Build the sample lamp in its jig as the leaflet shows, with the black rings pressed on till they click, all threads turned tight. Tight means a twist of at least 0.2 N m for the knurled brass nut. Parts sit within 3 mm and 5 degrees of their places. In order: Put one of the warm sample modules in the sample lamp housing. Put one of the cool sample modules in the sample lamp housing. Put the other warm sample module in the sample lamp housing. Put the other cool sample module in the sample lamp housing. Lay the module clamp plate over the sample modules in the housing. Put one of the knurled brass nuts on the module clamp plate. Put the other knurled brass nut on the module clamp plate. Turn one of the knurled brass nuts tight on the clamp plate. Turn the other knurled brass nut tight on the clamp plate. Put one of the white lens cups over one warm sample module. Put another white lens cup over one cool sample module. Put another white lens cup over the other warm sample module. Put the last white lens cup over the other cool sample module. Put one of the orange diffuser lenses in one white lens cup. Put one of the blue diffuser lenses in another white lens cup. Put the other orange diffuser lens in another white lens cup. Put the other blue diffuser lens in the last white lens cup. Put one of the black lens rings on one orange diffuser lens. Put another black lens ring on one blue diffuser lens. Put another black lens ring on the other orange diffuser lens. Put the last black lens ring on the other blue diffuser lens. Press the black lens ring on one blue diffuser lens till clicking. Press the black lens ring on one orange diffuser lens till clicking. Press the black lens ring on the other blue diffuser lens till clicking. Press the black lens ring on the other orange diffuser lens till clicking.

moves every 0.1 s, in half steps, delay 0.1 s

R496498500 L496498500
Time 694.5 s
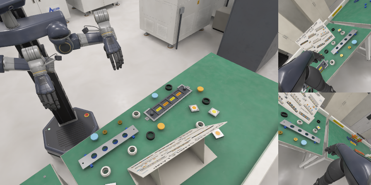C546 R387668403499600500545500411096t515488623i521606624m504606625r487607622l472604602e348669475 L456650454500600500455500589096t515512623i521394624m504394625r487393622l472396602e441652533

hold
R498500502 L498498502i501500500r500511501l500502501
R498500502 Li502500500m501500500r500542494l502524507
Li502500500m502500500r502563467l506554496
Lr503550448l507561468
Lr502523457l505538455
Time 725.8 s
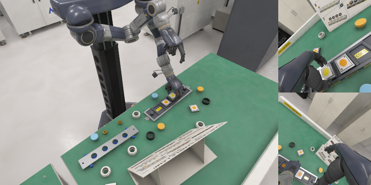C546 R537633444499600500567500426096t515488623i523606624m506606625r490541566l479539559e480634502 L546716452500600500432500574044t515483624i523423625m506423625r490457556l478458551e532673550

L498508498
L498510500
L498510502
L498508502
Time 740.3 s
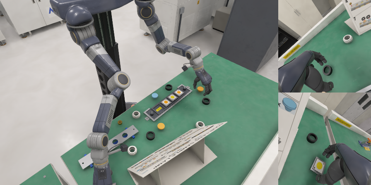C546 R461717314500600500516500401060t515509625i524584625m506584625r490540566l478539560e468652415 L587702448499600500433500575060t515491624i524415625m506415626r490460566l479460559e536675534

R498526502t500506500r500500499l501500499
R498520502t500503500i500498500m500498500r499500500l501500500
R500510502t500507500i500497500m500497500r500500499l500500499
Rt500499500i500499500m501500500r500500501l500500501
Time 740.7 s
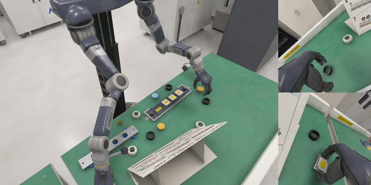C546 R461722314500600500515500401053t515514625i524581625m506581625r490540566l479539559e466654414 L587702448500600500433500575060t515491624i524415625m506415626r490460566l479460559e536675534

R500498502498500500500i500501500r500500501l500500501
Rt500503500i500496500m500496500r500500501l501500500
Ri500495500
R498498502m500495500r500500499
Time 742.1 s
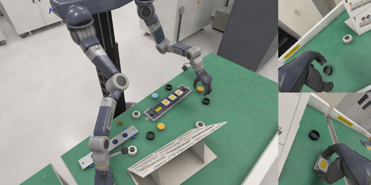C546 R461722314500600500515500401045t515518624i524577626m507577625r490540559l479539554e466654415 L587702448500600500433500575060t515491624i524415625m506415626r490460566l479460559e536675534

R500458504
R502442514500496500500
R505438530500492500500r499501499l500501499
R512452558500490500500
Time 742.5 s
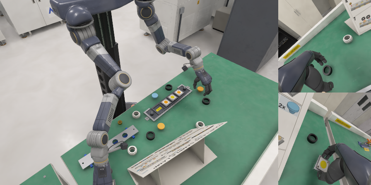C546 R461711317500600499518499402045t515518624i524577626m507577625r490541557l479540552e471652418 L587702448499600500433500575060t515491624i524415625m506415626r490460566l479460559e536675534

R516470586502488500500
R519484600502488500500r500501499l500501499e526528583
R519494602502488500500e518528588
R519500602502488500500e506530590
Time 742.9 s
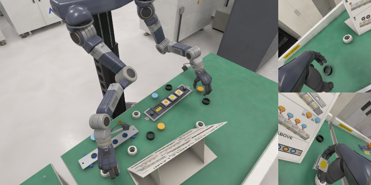C546 R466706337500600499527499404045t515518624i524577626m507577625r490542556l478541551e477658436 L587702448499600500433499575060t515491624i524415625m506415626r490460566l479460559e536675534

R519500602502488500500e497530592
R519502602502488500500e489528594
R519502600502488500500e483524595
R523502599502488500500e479516593
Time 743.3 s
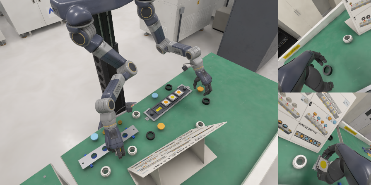C546 R470706359500600499536499407045t515518624i524577626m507577625r490542556l478541551e474665458 L587702448499600500433500575060t515491624i524415625m506415626r490460566l479460559e536675534

R529502597502490500500e479508593
R537502595502490500500e480498591
R543502593502488500500e484486588
R546502589502488500500e488476584
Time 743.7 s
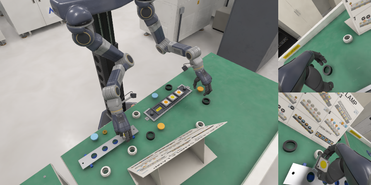C546 R478706380500600499544499410045t515518624i524577626m507577625r490542556l478541551e470664479 L587702448499600500433499575060t515491624i524415625m506415626r490460566l479460559e536675534

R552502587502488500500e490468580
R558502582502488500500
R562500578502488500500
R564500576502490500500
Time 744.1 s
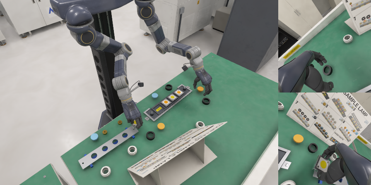C546 R491706398500600499552499414045t515518624i524577626m507577625r490542556l478541551e467657496 L587702448499600500433500575060t515491624i524415625m506415626r490460566l479460559e536675534

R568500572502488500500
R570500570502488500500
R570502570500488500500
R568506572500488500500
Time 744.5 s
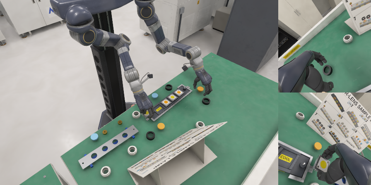C546 R507707414500600500559500419045t515518624i524577626m507577625r490542556l478541551e465648507 L587702448499600500433500575060t515491624i524415625m506415626r490460566l479460559e536675534

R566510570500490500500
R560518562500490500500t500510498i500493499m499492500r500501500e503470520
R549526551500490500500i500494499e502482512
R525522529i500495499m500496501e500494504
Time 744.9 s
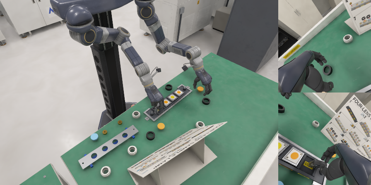C546 R521709428500600499565499424004t517541620i523562624m505559619r490543556l478541551e465642512 L587702449499600500433500575060t515491624i524415625m506415626r490460566l479460559e536675534

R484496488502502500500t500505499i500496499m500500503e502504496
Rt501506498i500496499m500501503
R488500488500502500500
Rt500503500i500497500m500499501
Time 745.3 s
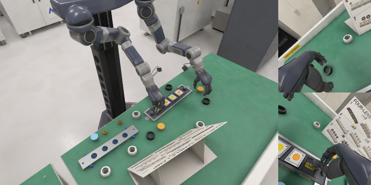C546 R520709426500600499564499423000t517543619i523560623m505558621r490543556l478541551e465642512 L587702448499600500433500575060t515491624i524415625m506415626r490460566l479460559e536675534

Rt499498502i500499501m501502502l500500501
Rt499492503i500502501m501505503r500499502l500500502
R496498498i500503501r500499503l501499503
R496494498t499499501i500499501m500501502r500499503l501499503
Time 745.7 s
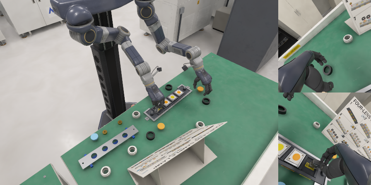C546 R520708426500600499564499423007t516538622i523560624m506559623r490542558l478541553e465641512 L587702449499600500433500575060t515491624i524415625m506415626r490460566l479460559e536675534

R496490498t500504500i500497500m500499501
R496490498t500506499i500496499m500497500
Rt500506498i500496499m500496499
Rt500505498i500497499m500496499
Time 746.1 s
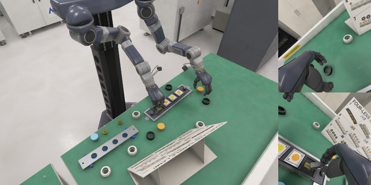C546 R520707426500600499564499423000t516543622i523556624m506557623r490542560l479540554e465641512 L587702448499600500433500575060t515491624i524415625m506415626r490460566l479460559e536675534

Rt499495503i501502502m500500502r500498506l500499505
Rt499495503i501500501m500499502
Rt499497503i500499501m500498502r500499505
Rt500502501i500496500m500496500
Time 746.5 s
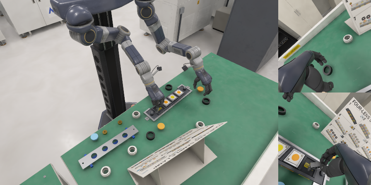C546 R520707426500600499564499423001t515539624i524556625m506555625r490540566l478539559e465641512 L587702448499600500433500575060t515491624i524415625m506415626r490460566l479460559e536675534

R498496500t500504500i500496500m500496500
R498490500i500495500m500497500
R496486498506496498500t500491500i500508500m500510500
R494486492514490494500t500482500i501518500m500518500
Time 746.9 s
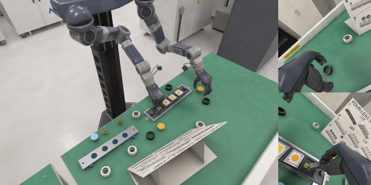C546 R520705426500600501565500424000t515540625i524553625m506553626r490540566l479539559e465641512 L587702449499600500433500575060t515491624i524415625m506415626r490460566l479460559e536675534

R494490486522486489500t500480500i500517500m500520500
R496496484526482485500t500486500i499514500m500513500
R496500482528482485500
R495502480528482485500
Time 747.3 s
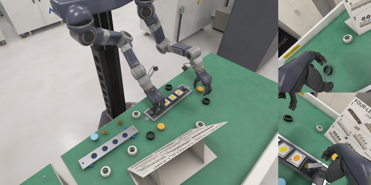C546 R519704423508598519574507433037t515521625i523573625m506573625r490540566l479539559e471647502 L587702448499600500433500575060t515491624i524415625m506415626r490460566l479460559e536675534

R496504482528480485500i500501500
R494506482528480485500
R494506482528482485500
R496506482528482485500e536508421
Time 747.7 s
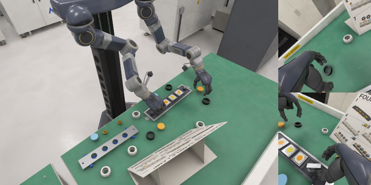C546 R519705420514590541584511447039t515520625i523574625m506574625r490540566l479539559e479652486 L587702448499600500433500575060t515491624i524415625m506415626r490460566l479460559e536675534

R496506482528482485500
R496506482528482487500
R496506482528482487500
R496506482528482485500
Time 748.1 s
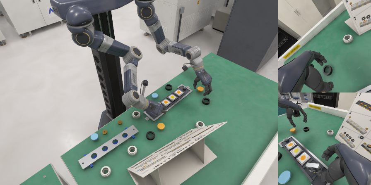C546 R519706417515578561592512462039t515520625i523574625m506574625r490540566l479539559e484654468 L587702448499600500433500575060t515491624i524415625m506415626r490460566l479460559e536675534

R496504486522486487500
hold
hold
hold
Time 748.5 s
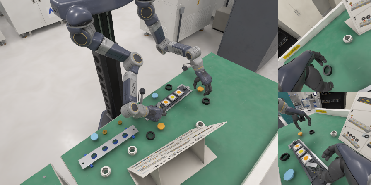C546 R518706415515570569595510469039t515520625i523574625m506574625r490540566l479539559e484655460 L587702448499600500433500575060t515491624i524415625m506415626r490460566l479460559e536675534

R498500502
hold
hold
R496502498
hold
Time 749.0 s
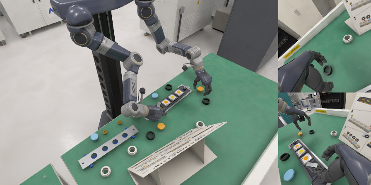C546 R519706416515571569595510469039t515520625i523574625m506574625r490540566l479539559e484655460 L587702448499600500433500575060t515491624i524415625m506415626r490460566l479460559e536675534

hold
hold
R498508512t500502500i500498500m500499500
R501516524500500502500
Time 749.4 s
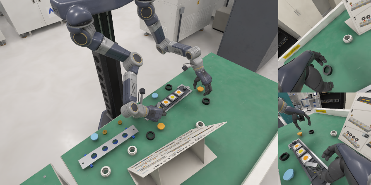C546 R518707416515571569595510469039t515520625i523574625m506574625r490540566l479539559e484655461 L587702448499600500433500575060t515491624i524415625m506415626r490460566l479460559e536675534

R503522528t500501500
R503524528t500503500i500497500m500497500
R503522524t501506499m500497499r500500499
R500516518t500502500m500498500r499500500
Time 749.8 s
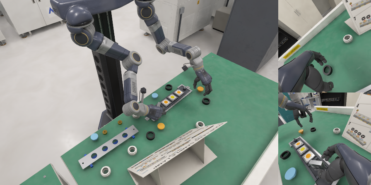C546 R519713422515571569594511469032t515524625i523570625m506571625r490540566l479539559e482657466 L587702449499600500433500575060t515491624i524415625m506415626r490460566l479460559e536675534

R500508510m500499500
Rr500500501
hold
Rt500505500i500496500m500496500
Rt500506500i500495500m500495500
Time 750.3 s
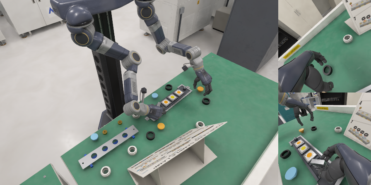C546 R520714423515571569594511469031t515524625i523569625m506570625r490540566l478539559e481657467 L587702448499600500433500575060t515491624i524415625m506415626r490460566l479460559e536675534

Rt500506500i500495500m500495500
Rt500505500i500495500m500495500
Rt500505500i500495500m500495500
Rt500505500i500495500m500495500
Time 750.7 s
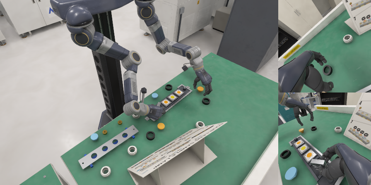C546 R520714423515571569594511469017t515531625i523563625m506563625r490540566l478539559e482657467 L587702448499600500433500575060t515491624i524415625m506415626r490460566l479460559e536675534

Rt500501500m500498500
Rt500508497i500497498m500497498r500500499
Rt501517494i499493497m500494497r500500497l501500497
Rt502523491i498491496m499491495
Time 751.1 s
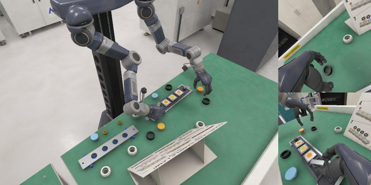C546 R520714423515571569594511469013t515533625i524561625m506561625r490540566l478539559e482657467 L587702448499600500433500575060t515491624i524415625m506415626r490460566l479460559e536675534

Ri498490497r500500497
Rm499490496r500500497l501500498
Rt502520493r500500497l501500498
Ri499489496r500500497l500500498
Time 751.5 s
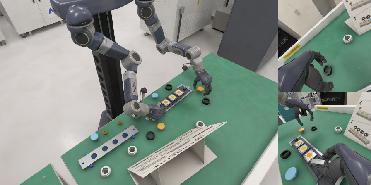C546 R520714423515571569594511469012t515535624i523561625m506561625r490540562l479539556e482657467 L587702448499600500433500575060t515491624i524415625m506415626r490460566l479460559e536675534

Rr500500497l500500498
R498496500 L496496498500500502500
R498484500i498490497r500501497l500501498e508490502 L484488492500500510500
R498470500498500498500e510486506 L470478485500500518500
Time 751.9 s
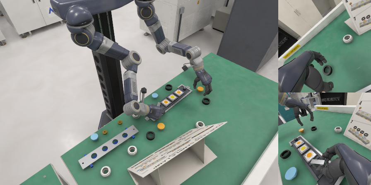C546 R520713423515571569594511469012t515534624i524560625m506561625r490540559l479539553e482656467 L586701448498600500433498575060t515491624i524415625m506415626r490460566l479460559e537674533

R498466502490500490500e504490518 L459470479503500526500
R498466504482500483500r499501499l500501499 L453464473503500532500
R500468506477498479500 L449462471501500534500
R502472508477498477500 L447462471501500534500
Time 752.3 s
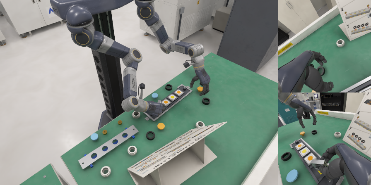C546 R520706423521576562595499468012t515534624i523561625m506561625r490541557l478541552e482655473 L577695443477597501435483574060t515491624i524415625m506415626r490460566l479460559e545670528

R504474510477498477500t503520493r500502499l500501499 L447462471503500536500
R506474510477498477500 L447464471503500536500
R508478510475498475500 L447468471501500534500
R510480512477500475500e493494530 L445474474501500534500
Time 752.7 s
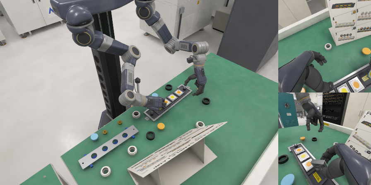C546 R523701425535581548593476472012t515534624i523561625m506561625r490543556l478542551e479655480 L564686436452588503442466574060t515491624i524415625m506415626r490460566l479460559e550666520

R510480514477500477500e495492528 L439484478501502534500
R512482512477498477500e493494526 L437498482501502534500
R514484514477498477500 L446512489503500526500
R514484514475498477500 L458518495500500514500
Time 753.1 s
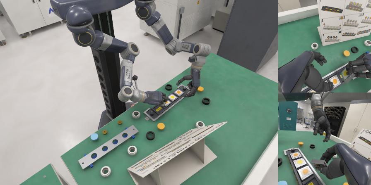C546 R526697427549580533587455479012t515534624i523561625m506561625r490543556l478542551e477653487 L551684432431572505454451574060t515491624i524415625m506415626r490460566l479460559e548667516

R514484514475498477500 L476512499500500506500
R512486514477500477500
R514486514477500477500
R514486512477498477500
